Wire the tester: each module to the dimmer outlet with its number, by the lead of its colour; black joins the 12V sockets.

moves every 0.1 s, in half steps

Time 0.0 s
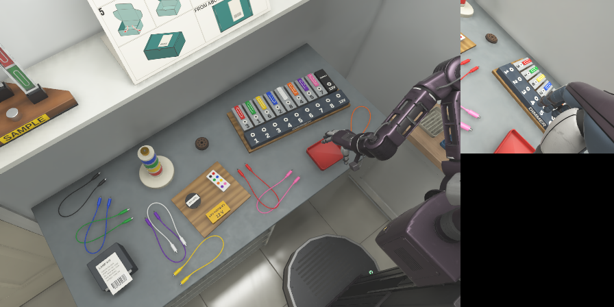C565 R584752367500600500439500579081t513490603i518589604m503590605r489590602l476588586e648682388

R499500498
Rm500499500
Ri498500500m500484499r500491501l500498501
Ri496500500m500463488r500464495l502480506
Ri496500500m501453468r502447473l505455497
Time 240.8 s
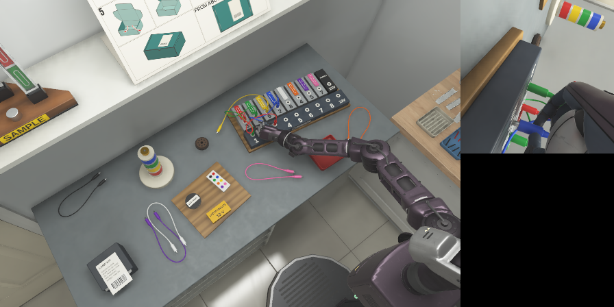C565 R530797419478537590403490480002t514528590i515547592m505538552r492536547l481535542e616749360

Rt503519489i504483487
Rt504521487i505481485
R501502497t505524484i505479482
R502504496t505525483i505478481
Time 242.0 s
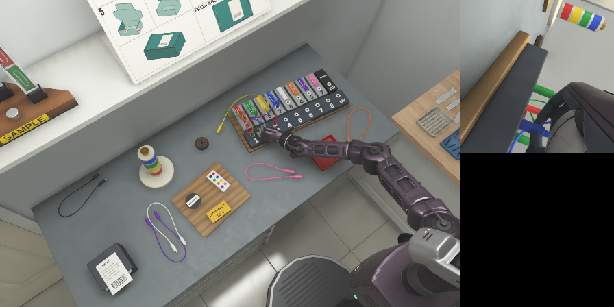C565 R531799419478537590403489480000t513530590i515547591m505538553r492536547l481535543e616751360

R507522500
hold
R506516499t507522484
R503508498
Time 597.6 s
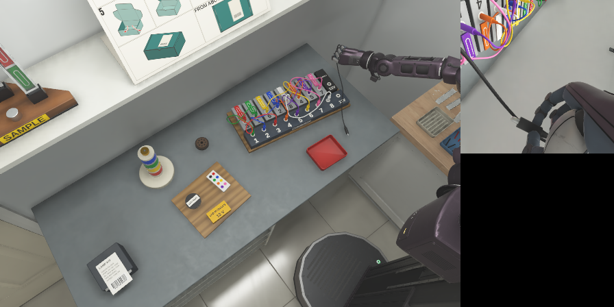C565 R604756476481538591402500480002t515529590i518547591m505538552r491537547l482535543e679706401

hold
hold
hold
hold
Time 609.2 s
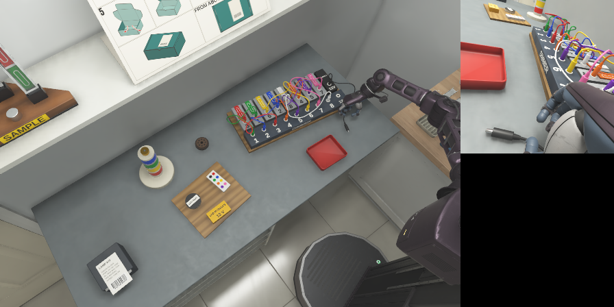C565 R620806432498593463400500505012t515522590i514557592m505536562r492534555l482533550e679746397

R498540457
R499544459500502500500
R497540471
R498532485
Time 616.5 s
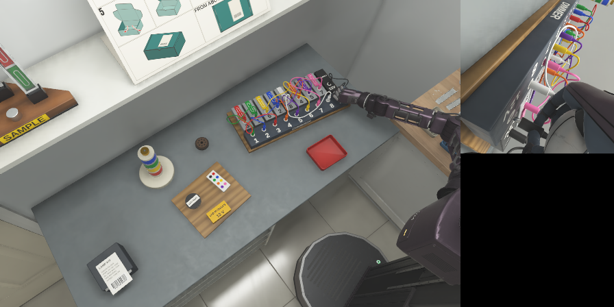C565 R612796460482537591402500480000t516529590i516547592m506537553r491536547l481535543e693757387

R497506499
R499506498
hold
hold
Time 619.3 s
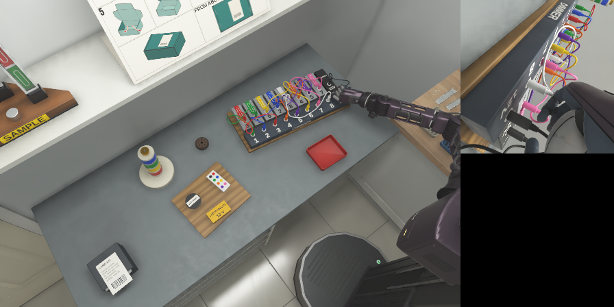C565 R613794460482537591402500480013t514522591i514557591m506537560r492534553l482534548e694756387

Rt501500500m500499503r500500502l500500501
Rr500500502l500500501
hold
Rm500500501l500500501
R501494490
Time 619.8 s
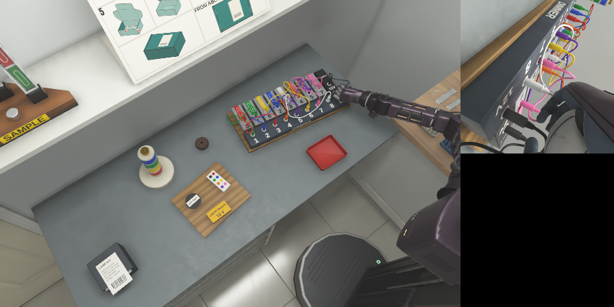C565 R613794460482537591402500480012t515522591i514556592m506537562r492534555l482534549e694755387

R503484477
R505466465
R506448459
R505440465
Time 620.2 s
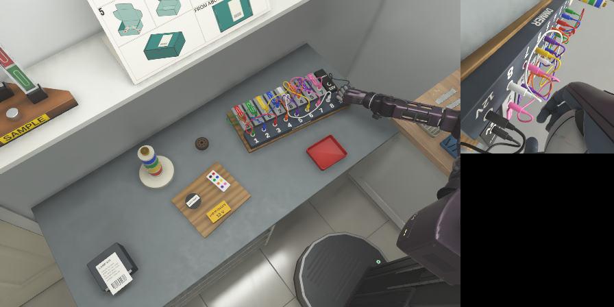C565 R614787454482537591402500480012t515522591i514556592m506537562r492534555l481534549e699751387

R502444480
R500434493
R500408500
R509388495t499490500i499512500
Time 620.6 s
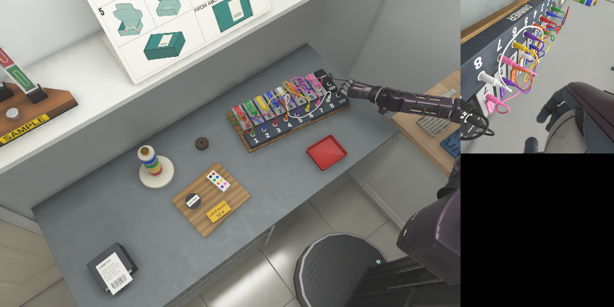C565 R615773452482537591402500481013t515522591i514557592m506537562r492534555l481534549e703740389

R525388488t498487502i498516502
R539402475t498488502
R552424465t499492502e521324488
R562444459e523354468
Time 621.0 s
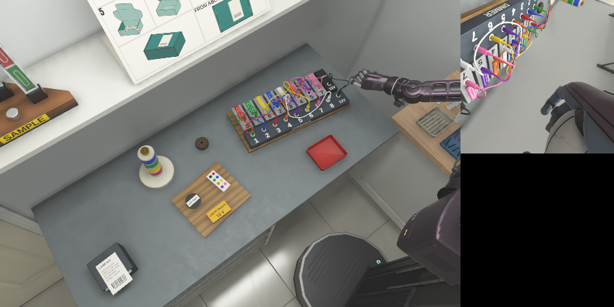C565 R622756447481537591402500480034t513508593i512572594m506537562r492534555l481534549e707711390

R580450455
R600448449
R612442442
R613442439
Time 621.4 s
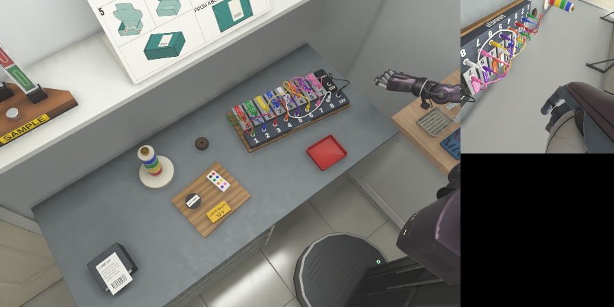C565 R641746438482537591402500480036t513507593i512572594m506537562r492534555l481534549e717692377

R598452445
R572466460
R542480478
R516492491
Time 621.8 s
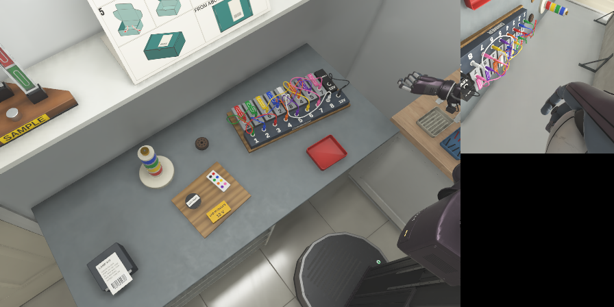C565 R654740431482537591402500480036t513507593i512572594m506537562r492534555l481534549e729692358

hold
R496500500
hold
hold
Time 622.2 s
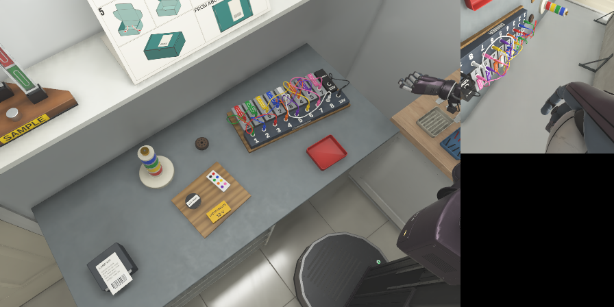C565 R654740431482537591402500480036t513507593i512572594m506537562r492534555l481534549e730692357

hold
hold
hold
hold
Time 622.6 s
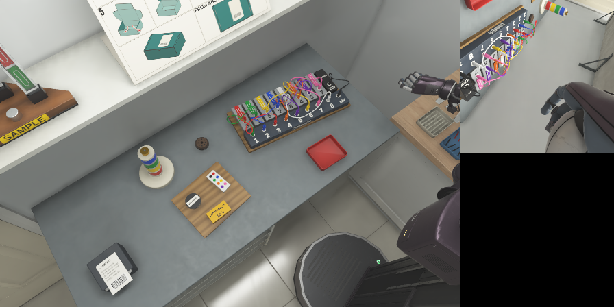C565 R654740431482537591402500480036t513507593i512572594m506537562r492534555l481534549e730692357

hold
hold
hold
hold
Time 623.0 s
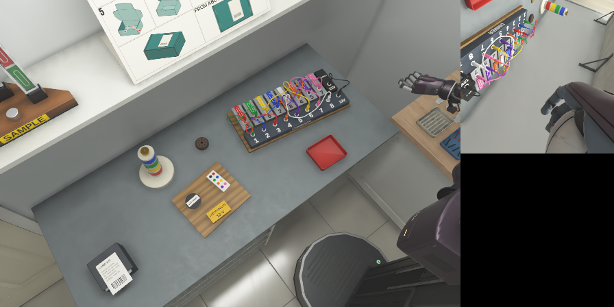C565 R654740431482537591402500480036t513507593i512572594m506537562r492534555l481534549e730692357

done
